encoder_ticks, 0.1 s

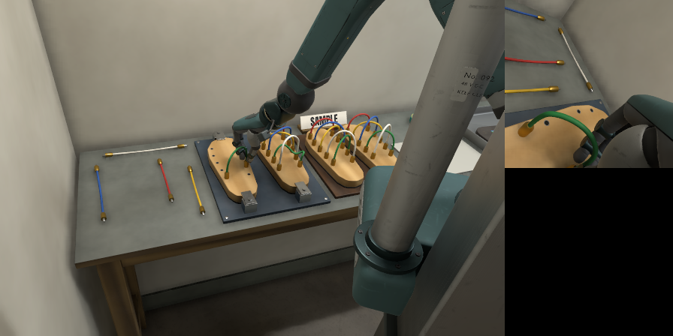R joints -61 38 119 -14 -3, 301 465 60, 3 -1 -100, 44 90 0, 3, tips 15 37 125, 21 56 125, 4 55 125. Torso joints 683. Base. Camera -436 279 612, 77 18 -61, 27 -96 6
1352,2481,3404,1886,2013,3,15,37,125,21,56,125,4,55,125,683,0,0,2048

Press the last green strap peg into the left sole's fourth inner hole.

1369,2446,3410,1915,2015,23,15,28,125,21,65,125,4,65,125,683,0,0,2048
